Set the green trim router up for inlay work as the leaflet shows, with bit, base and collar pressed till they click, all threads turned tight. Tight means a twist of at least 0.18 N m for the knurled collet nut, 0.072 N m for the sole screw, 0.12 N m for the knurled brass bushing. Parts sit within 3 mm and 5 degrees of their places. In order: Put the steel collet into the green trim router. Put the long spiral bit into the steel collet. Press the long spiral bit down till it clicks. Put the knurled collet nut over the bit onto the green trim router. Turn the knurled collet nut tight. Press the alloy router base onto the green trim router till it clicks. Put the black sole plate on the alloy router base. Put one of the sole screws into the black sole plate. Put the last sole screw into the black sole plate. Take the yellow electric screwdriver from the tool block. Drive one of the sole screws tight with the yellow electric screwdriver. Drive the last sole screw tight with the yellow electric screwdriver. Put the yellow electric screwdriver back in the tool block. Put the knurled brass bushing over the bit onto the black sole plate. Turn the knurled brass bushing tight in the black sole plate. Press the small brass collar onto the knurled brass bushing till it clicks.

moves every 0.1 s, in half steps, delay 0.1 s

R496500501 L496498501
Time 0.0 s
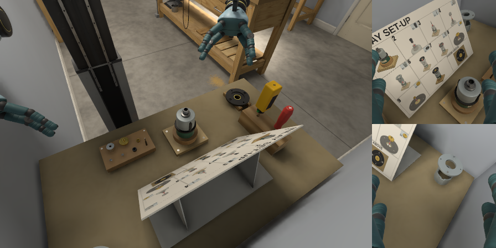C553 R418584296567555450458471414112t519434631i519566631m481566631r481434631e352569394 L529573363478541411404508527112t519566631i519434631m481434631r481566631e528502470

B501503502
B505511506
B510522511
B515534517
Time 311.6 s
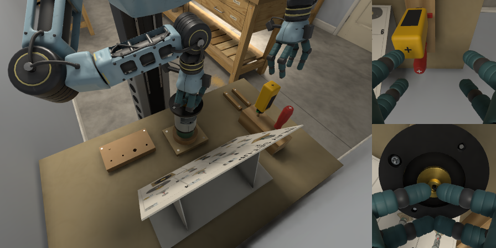C553 R506607348504600499544500590004t519490610i519510609m481506608r481494608e433562324 L579588371516595474586500551061t518538631i519461631m481462631r481539631e593535458

hold
hold
R499502503t500508494i500488492m500492494r500508494
R499504503t500512490i500483485m500487488r500513488
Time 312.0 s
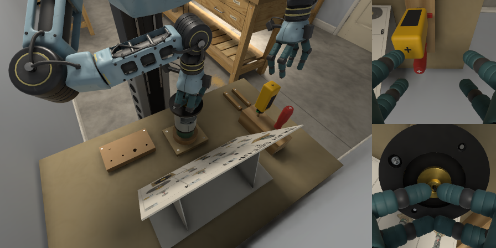C553 R506607348503600499544500590004t519490610i519510609m481506608r481494608e433563324 L579588371515595474586500551061t518538631i519461631m481462631r481539631e593535458

R499506503t500513489i500481484m500486487r500514487
R498508501i500481483m500486487r500514487
R498510501
R498512501
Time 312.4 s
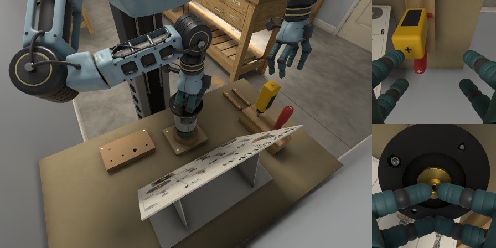C553 R506608348503600499544500590004t519491609i519510609m481505607r481495606e433563324 L579588371516595474586500551061t518538631i519461631m481462631r481539631e593535458

R498514501
R498516501
R498518501
R498520501
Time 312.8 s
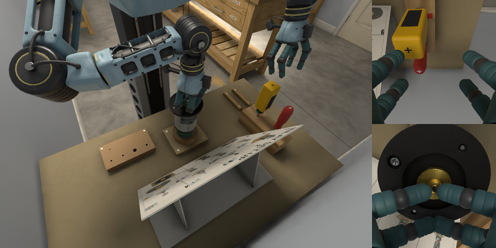C553 R506608348503600499544500590004t519490608i519510609m481505607r481495606e433563324 L579588371516595474586500551061t518538631i519461631m481462631r481539631e593535458

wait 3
R498510501
R498502501
R499498503
R499494503
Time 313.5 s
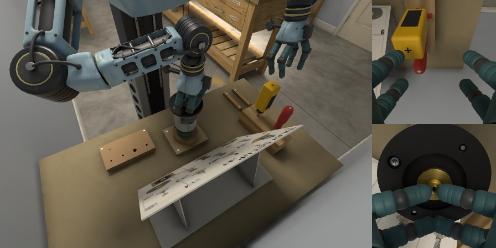C553 R506608348502600499544500590004t519490608i519511608m481505607r481495606e433563324 L579588371515595474586500551061t518538631i519461631m481462631r481539631e593535458

R499494503
hold
hold
Rt500510492i500485488m500489491r500511491
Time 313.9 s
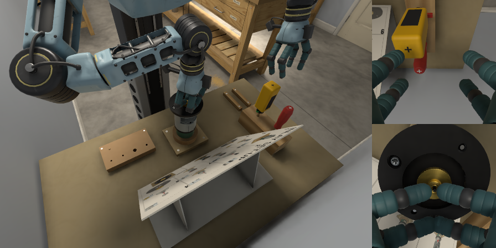C553 R506608348503600499544500590004t519490609i519510609m481505607r481495606e433563324 L579588371516595474586500551061t518538631i519461631m481462631r481539631e593535458

R498496501t500504497i500494496m500496497r500504497
Rt500499500i500501500m500501500r500499500
Rt500497500i500504500m500503500r500497500
Rt500494500i500506500m500505500r500495500
Rt500485501i500515501m500517501r500483501
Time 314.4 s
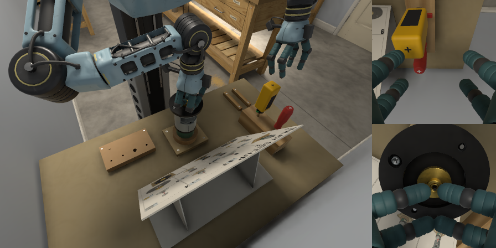C553 R506607348503600499544500590007t519489609i519512610m481507608r481493607e433563324 L579588371515595474586500551061t518538631i519461631m481462631r481539631e593535458

Rt500478508i500523508m500526509r500475509
Ri500518507m500523509r500477509
hold
Rt500495502m500507503r500493503
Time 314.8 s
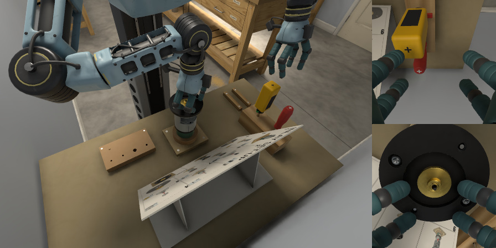C553 R507607348503600499544500590045t519470616i519531616m481530615r481470615e433563324 L579588371515595474586500551061t518538631i519461631m481462631r481539631e593535458

Rt500495501i500503501
Rt500495502
R497502499t500494502i500503502r500499501
hold
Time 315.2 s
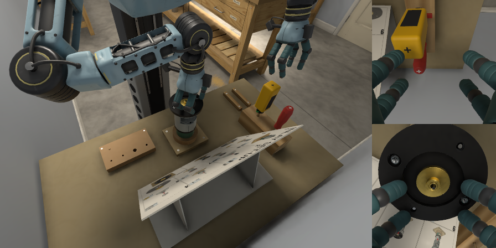C553 R507607348503600499544500590051t519467617i519534617m481534617r481466617e433562324 L579588371515595474586500551061t518538631i519461631m481462631r481539631e593535458

R498498501
R498478501i500502501
R496452501
R490420501497500499500t500500499i500500499e508464480
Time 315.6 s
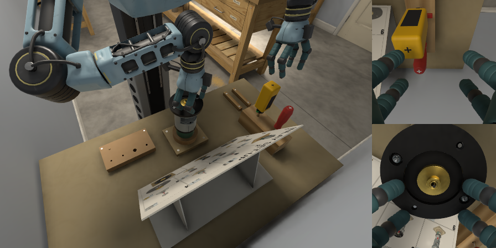C553 R507605348503600499545500590055t519464618i519535618m481534617r481466617e433562324 L579588371515595474586500551061t518538631i519461631m481462631r481539631e593535458

R480402505497500497500t500501499i500499499e504438469
R470396506497500497500t500501499e493418462
R462404507497500497500e481412464
R461422505
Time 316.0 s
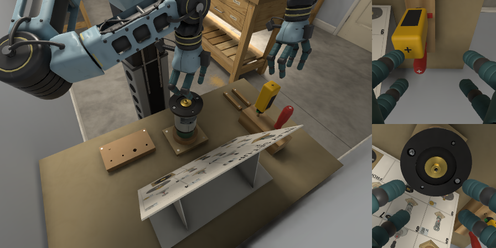C553 R504589348505600497544500590053t519465617i519535617m481534617r481466617e434554320 L579588371515595474586500551061t518538631i519461631m481462631r481539631e593535458

R466442506499500498500
R478464504
hold
hold
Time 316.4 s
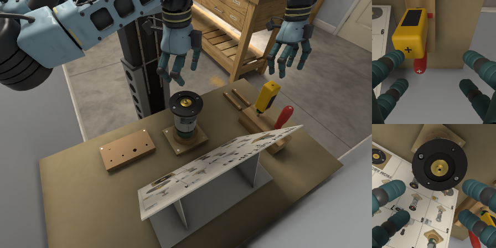C553 R499580349507600496544501590053t519466617i519535617m481534617r481466617e430545317 L579588371515595474586500551061t518538631i519461631m481462631r481539631e593535458

hold
hold
hold
hold
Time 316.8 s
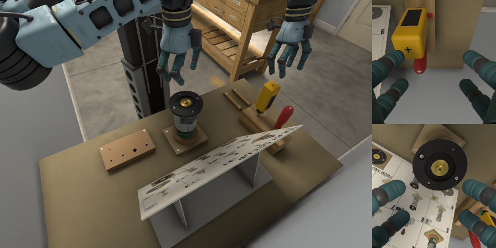C553 R499580349506600496544500590053t519466617i519535617m481534617r481466617e430545317 L579588371515595474586500551061t518538631i519461631m481462631r481539631e593535458

hold
hold
hold
hold
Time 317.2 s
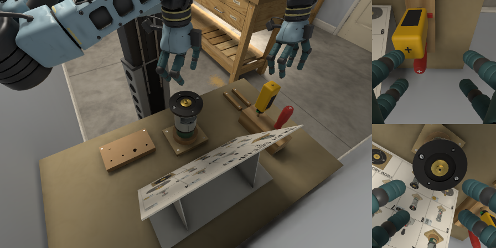C553 R499580349506600496544500590053t519466617i519535617m481534617r481466617e430545317 L579588371516595474586500551061t518538631i519461631m481462631r481539631e593535458

hold
hold
hold
hold
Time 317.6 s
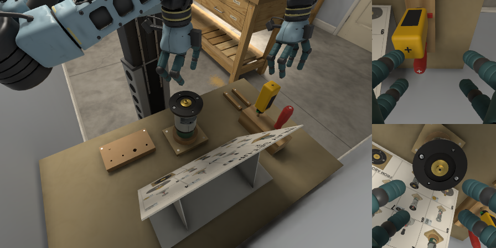C553 R499580349506600496544500590053t519466617i519535617m481534617r481466617e430545317 L579588371515595474586500551061t518538631i519461631m481462631r481539631e593535458

done
